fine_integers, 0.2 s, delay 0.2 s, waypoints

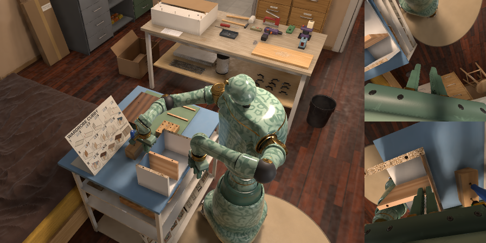R 557 -196 227, -1 0 -100, 52 -86 0, 6. L 432 154 354, 3 1 -100, 2 100 1, 22. Base. Camera 899 946 1562, -32 -65 -69, -90 44 0
55656,-19643,22715,30241,8452,-166,615,43201,15398,35366,299,31139,201,2181,0,0,0

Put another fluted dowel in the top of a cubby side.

60270,-13444,21915,29904,9299,132,0,43247,15369,35366,440,31105,143,2181,5,10,2
